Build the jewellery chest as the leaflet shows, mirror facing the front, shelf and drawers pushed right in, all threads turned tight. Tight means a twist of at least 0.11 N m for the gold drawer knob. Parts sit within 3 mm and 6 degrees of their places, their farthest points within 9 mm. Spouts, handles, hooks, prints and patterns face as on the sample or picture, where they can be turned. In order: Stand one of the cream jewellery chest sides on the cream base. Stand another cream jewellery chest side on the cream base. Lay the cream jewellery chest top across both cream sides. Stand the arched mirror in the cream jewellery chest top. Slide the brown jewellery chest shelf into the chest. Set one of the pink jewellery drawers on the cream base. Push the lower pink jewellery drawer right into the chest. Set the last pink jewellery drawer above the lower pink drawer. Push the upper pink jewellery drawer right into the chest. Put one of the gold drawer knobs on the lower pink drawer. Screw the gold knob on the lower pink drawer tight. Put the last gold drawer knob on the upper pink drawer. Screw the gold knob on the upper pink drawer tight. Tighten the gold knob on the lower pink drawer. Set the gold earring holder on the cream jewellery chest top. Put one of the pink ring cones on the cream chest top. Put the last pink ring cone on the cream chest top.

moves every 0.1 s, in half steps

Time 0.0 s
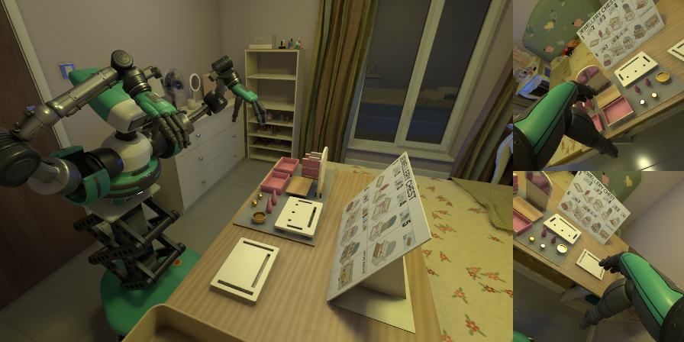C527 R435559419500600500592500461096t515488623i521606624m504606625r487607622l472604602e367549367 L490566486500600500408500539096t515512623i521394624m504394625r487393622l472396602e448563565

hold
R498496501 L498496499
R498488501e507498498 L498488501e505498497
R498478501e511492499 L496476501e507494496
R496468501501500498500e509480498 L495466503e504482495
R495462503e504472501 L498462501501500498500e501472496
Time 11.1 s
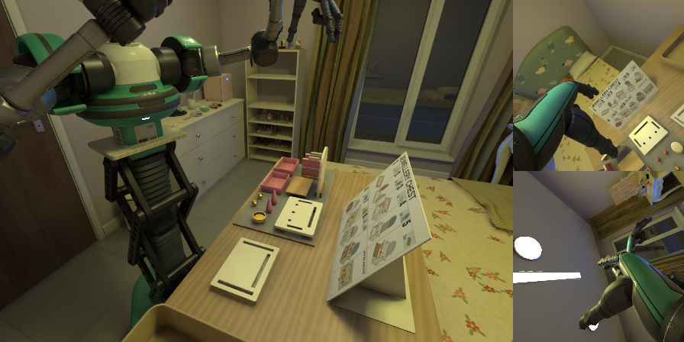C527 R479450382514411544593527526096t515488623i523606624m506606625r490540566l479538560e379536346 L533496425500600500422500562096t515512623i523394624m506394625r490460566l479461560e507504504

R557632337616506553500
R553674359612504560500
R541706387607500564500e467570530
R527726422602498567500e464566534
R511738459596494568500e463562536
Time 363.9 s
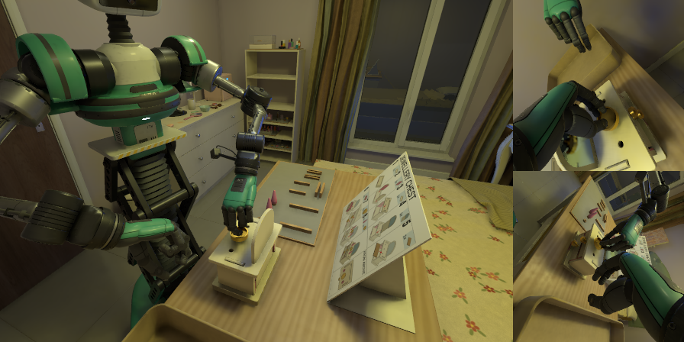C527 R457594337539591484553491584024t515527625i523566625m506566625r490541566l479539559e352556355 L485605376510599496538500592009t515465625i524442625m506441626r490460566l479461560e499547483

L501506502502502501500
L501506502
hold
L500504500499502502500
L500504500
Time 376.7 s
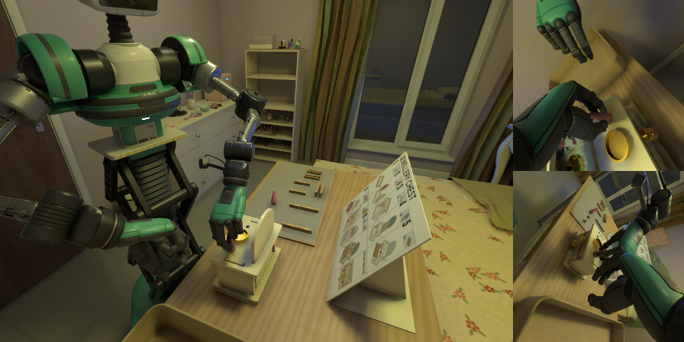C527 R457594337539591484553491584024t515527625i523566625m506566625r490541566l479539559e352556355 L480606365513599493539501592011t515468624i524442626m506442625r490457556l478458551e494548473

L501524502
L501526502
L501526502
L501526502
L501526502t502482495m500507497
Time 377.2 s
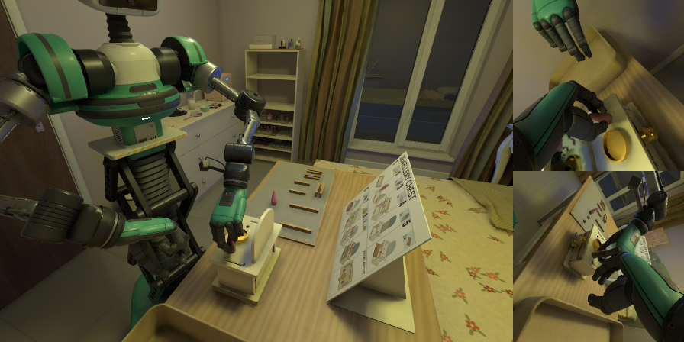C527 R457594337540590484553491584024t515527625i523566625m506566625r490541566l479539559e352556355 L480607365513599493539502592011t515469624i523443625m506442624r490457556l478458551e493549473

hold
hold
L501520502t501490498i499504499m500504499
L501514502t500499500i500499500m500500501
L501508502502500501500t500501500m500499500
L502500501500500500500i500499500m500499500e504492501
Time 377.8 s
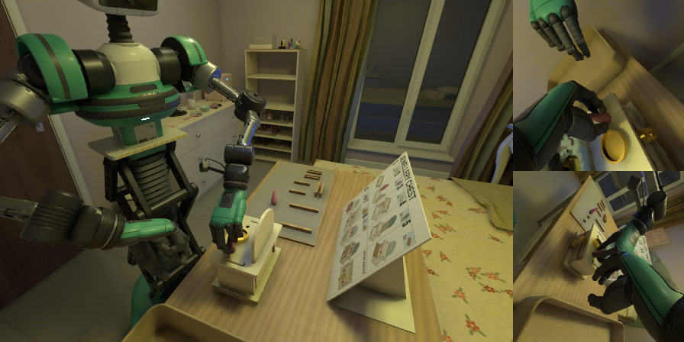C527 R457595337539591484553491584024t515527625i523566625m506566625r490541566l479539559e352556355 L480608365513599493539501592015t515471625i524441626m505441625r490457556l478458551e493550473

L502494501t500501499i500498500m500498499
L500490500t500502499m500498499
L500486500t500508499i500488499m500491500r500502504l500501503
L500482500t500507500i500488499m500490501r500501503
L500484500t500504501i500491500m501492501r500502507l501502506
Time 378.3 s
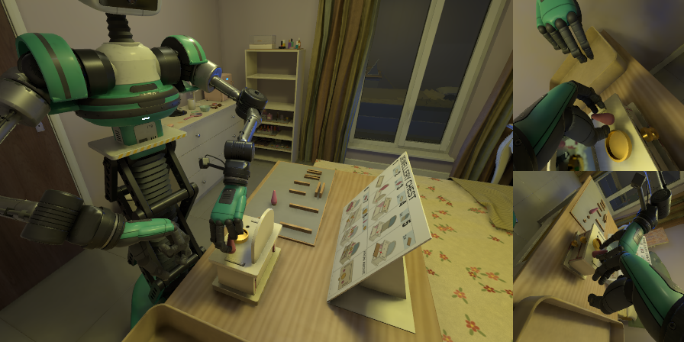C527 R457594337539591484553491584024t515527625i523566625m506566625r490541566l479539559e352556355 L480605365513599493539501592033t515478624i524430625m506431625r490458559l478459553e494548473

L500488500r500500504l500501503
L500492500t500499500r500500504l500500503
Lm500499500r500500502l500500502
Lr500500502
hold
L500498500t500501500i500499500m500499500r500501501l501500501
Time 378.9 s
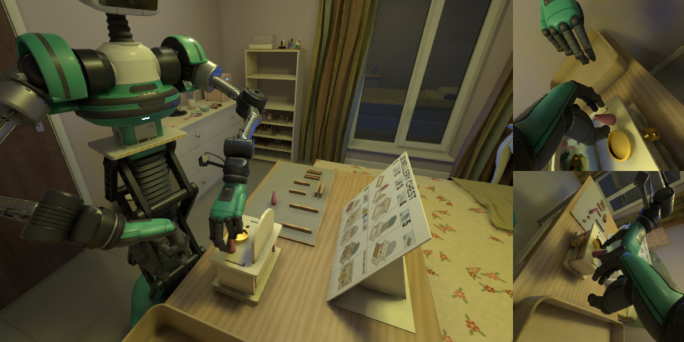C527 R457594337539591484553491584024t515527625i523566625m506566625r490541566l479539559e352556355 L480604365513599493539501592034t515478624i524428626m506429625r490459565l478460558e495547473

L500484500r500501501
L501468502r500501501
L504452516498496499500l500501501
L507446535500490500500
L514458562500482500500
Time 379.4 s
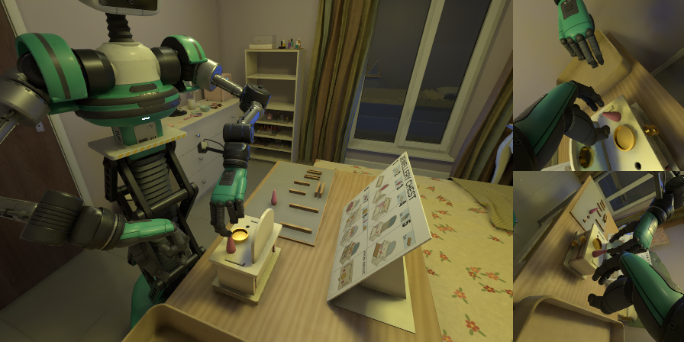C527 R457595337539591484553491584024t515527625i523566625m506566625r490541566l479539559e352556355 L481596368514599493536502593036t515478624i524427626m506428625r490460566l479461559e498544477

L522476585500478500500
L526492601500474500500
L529500605500472500500
L531508606502470501500e511492603
L534516605502472501500
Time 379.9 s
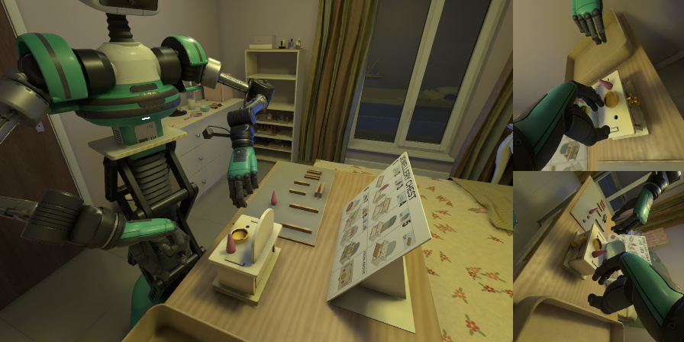C527 R457594337539591484553491584024t515527625i523566625m506566625r490541566l479539559e352556355 L489593395515599496511502599036t515478624i524427626m506428625r490460566l478461560e503543501

L537524599502472501500
L540534598502472501500
L542536597502472501500
L544536597502472501500
L544536595501470502500
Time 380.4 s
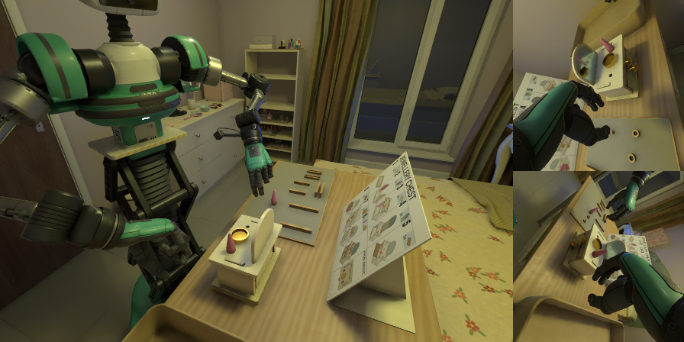C527 R457594337539591484553491584024t515527625i523566625m506566625r490541566l479539559e352556355 L499601420515599501486501599036t515478624i524427626m506428625r490460566l478461560e500541526

L544538595501470502500
L543538595502472501500
L543536595502474501500
L541540586500480500500
L540544573500486500500
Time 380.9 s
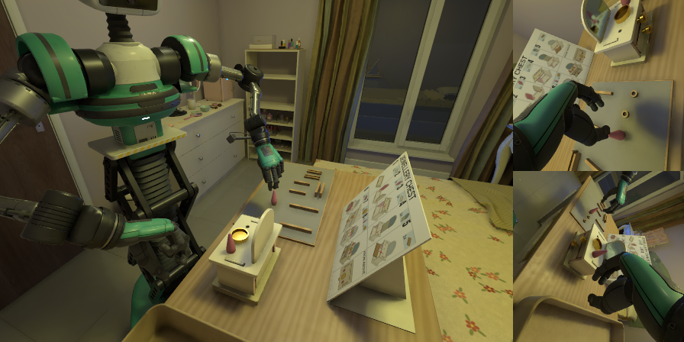C527 R457594337539591484553491584024t515527625i523566625m506566625r490541566l479539559e352556355 L510611444513599504465501594036t515478624i524427626m506428625r490460566l478461560e493534543

L532540550502492501500
L521530531
L509518513
hold
hold
hold
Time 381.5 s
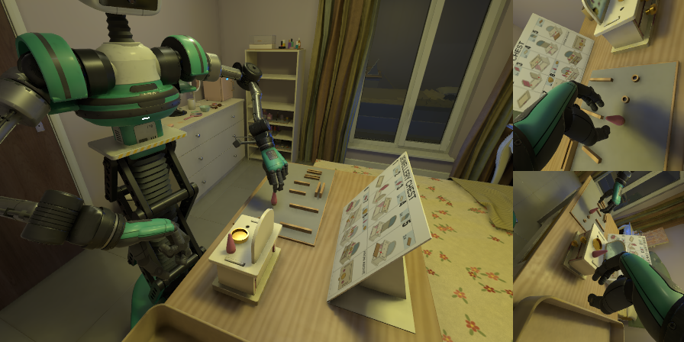C527 R457594337539591484553491584024t515527625i523566625m506566625r490541566l479539559e352556355 L513617449513599505462500593036t515478624i524427626m506428625r490460566l478461560e491532546

L501512498
L502526499499500498500
L502538499
L502540501
L500538500e506514487
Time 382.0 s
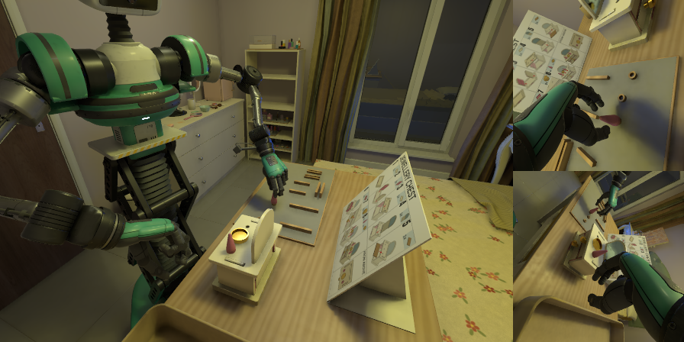C527 R457594337539591484553491584024t515527625i523566625m506566625r490541566l479539559e352556355 L514624449514599505462501593036t515478624i524427626m506428625r490460566l478461560e491536544

L500532500
L501524498
L499518502
hold
hold
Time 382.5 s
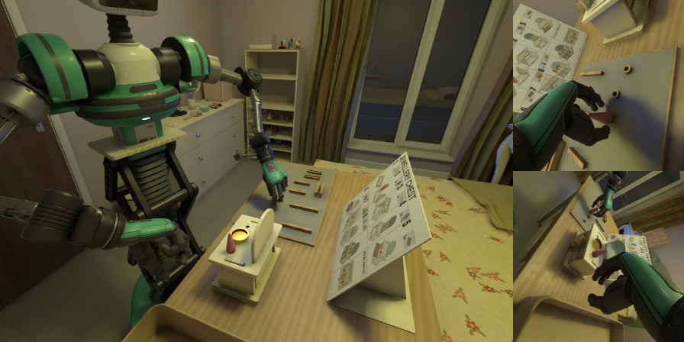C527 R457594337539591484553491584024t515527625i523566625m506566625r490541566l479539559e352556355 L514630449514599505462501593036t515478624i524427626m506428625r490460566l478461560e492538543

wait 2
Lt500497500i500504500m500503500
Lt500495500i500506500m500505500
Li500506500m500505500
Lt500496500i500506500m500505500
Lt500496500i500506500m500505500
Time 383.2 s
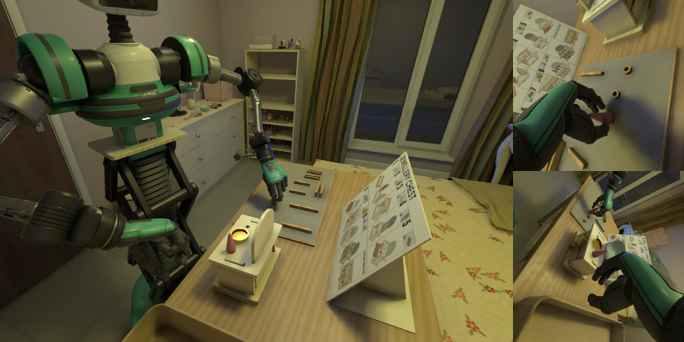C527 R457594337539591484553491584024t515527625i523566625m506566625r490541566l479539559e352556355 L514630449514599505462501593025t515474624i524434626m506434625r490460566l478461560e492538543

Lt500496500i500506500m500505500
Lt500496500i500506500m500505500
Lt500496500i500506500m500505500
Lt500498500m500505500
Lt500501500i500501499m500506500
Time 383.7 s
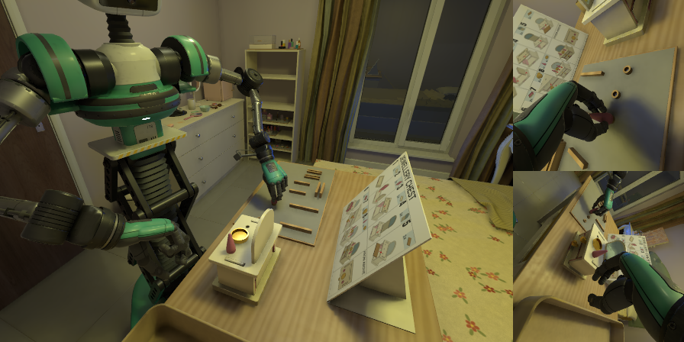C527 R457594337539591484553491584024t515527625i523566625m506566625r490541566l479539559e352556355 L514629449514599505462501593014t515470625i524442626m506441626r490460566l478461560e492538543

Lt500495499i499504499m500502499
Lt501487497i499506498m500503498r500499498l500499498
Lt501484496i499507498m500503497r500500497l501500497
Lm499505497r500500497l501499497
Lt502486496i498508498m499507497r500500497l501499497
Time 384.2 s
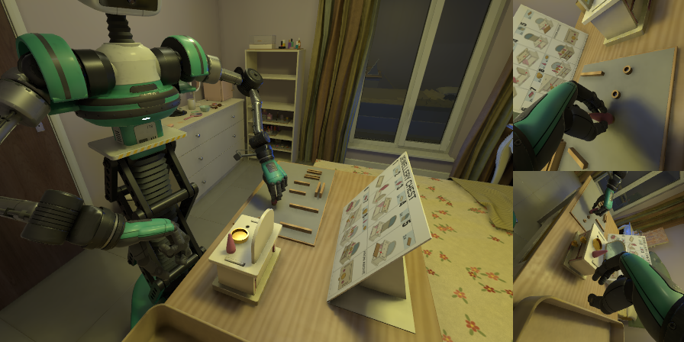C527 R457594337539591484553491584024t515527625i523566625m506566625r490541566l479539559e352556355 L514629449514599505462501593011t514469625i525443626m507441625r490460564l479461557e492538543

Lr500500497
Li498508497r500500497l500500498
Lt503486496r500500497l500500498
Lt503485495l500500498
Li498508497r500499497l500499498
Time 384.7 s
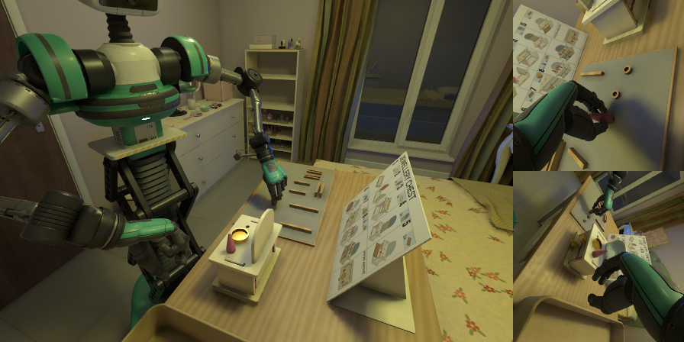C527 R457594337539591484553491584024t515527625i523566625m506566625r490541566l479539559e352556355 L514629449514599505462501593011t515469625i524444626m506442625r490460559l479460553e492538543

L500496500t502484495l500499498
L500490500i498509497m500507497
L501478498r499499499l500499499
L501464498t502484495
L496446491500506500500r500498499
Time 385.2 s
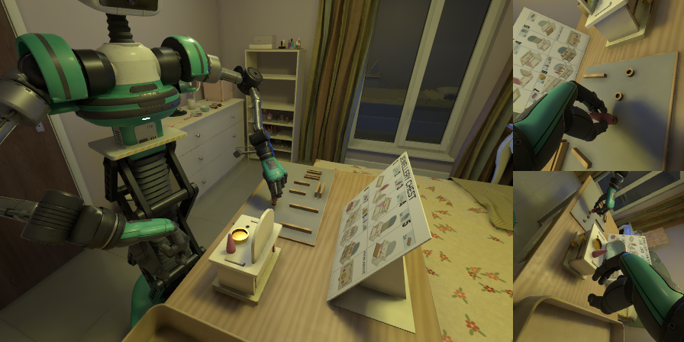C527 R457594337539591484553491584024t515527625i523566625m506566625r490541566l479539559e352556355 L514627449514599504462501593011t515468624i525444626m506442625r490458556l478458551e492536544

L487434478500512500500
L477434456500522500500
L469440438502530501500
L464444426499536502500
L461448421499538502500
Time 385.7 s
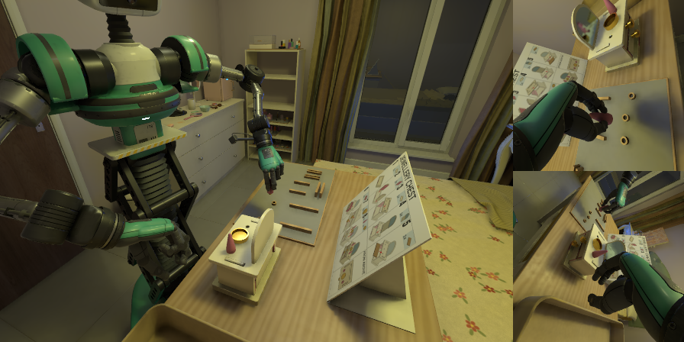C527 R457594337539591484553491584024t515527625i523566625m506566625r490541566l479539559e352556355 L509611439515599503479501598011t515468624i525444626m506442625r490457556l478458551e495534540

L460456420500538500500
L459464416500538500500
L457474414500538500500e526516426
L458482412500538500500e525516418
L461488408500536500500e522514413
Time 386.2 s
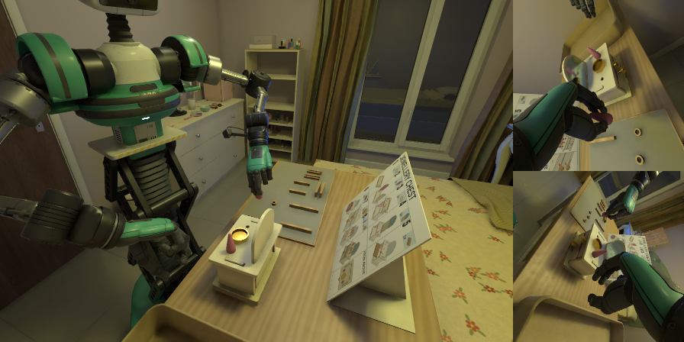C527 R457594337539591484553491584024t515527625i523566625m506566625r490541566l479539559e352555355 L497601415514599497516501599011t515468624i525444626m506442625r490457556l478458551e501538523

L465494408500534500500t503482494i497510496m500508496
L476496406500530500500
L483500410500522500500
L490504425498512499500t503481494
L491508442
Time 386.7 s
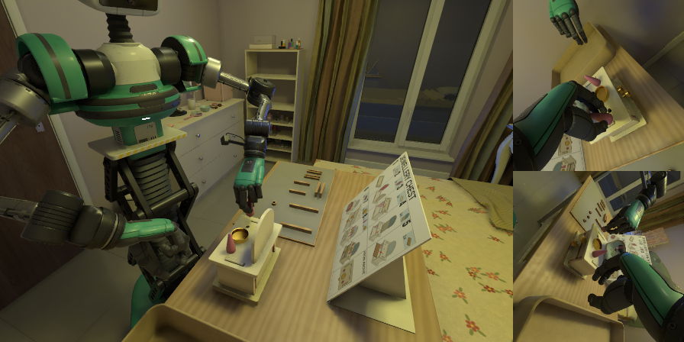C527 R457595337539591484553491584024t515527625i523566625m506566625r490541566l479539559e352556355 L491601392513599495538500592011t515468624i524444626m507442625r490457556l478458551e503542500

L495510464
L497506481
L500504494500500500500
hold
hold
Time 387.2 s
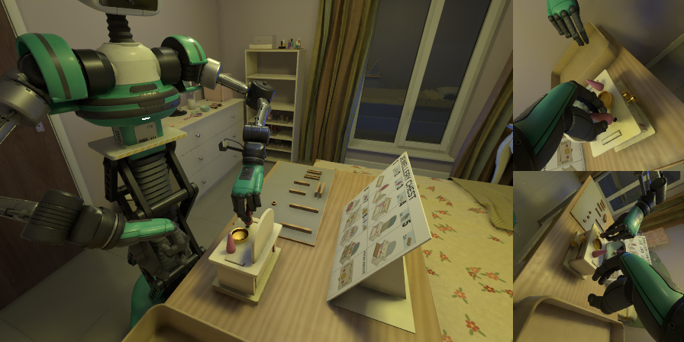C527 R457594337539591484553491584024t515527625i523566625m506566625r490541566l479539559e352556355 L491603387513599494539500592011t515468624i524444626m507442625r490457556l478458551e502544494

hold
L498502501
L495502503
L495504503
L495504503
hold
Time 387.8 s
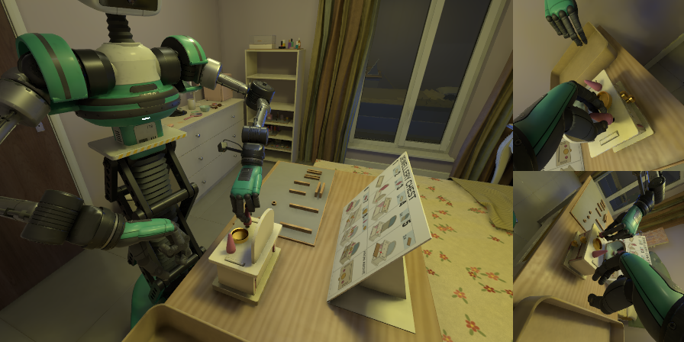C527 R457594337539591484553491584024t515527625i523566625m506566625r490541566l479539559e352556355 L490604388513599494539500592011t515468624i524444626m507442625r490457556l478458551e502544495

hold
hold
L500502500t504481494
L500504500
L500508500
L500510500
